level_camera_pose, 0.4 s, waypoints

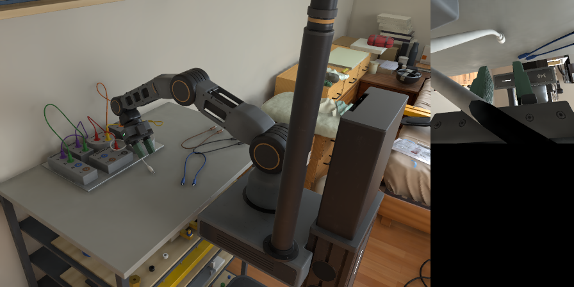R -222 696 1113, 46 75 -48, 72 0 70, 31. Base. Camera 772, 2 50 86, 100 -4 0
R444674528546575452572500570031 B500500500

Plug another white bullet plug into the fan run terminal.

R447686527545577454572500570023
